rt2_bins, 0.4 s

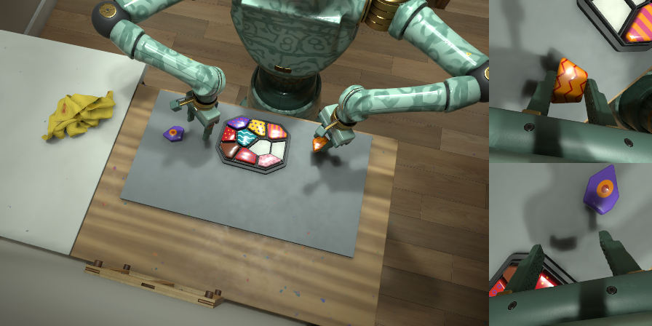R 454 -199 93, 27 -19 -94, -60 -80 -1, 72. L 400 179 96, 17 -23 -96, -79 -62 1, 38. Base. Camera 849 97 1097, -30 -12 -95, -28 96 -3

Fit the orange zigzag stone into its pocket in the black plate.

0 138 74 120 133 135 46 89 142 79 128 129 127 230 179 128 128 128
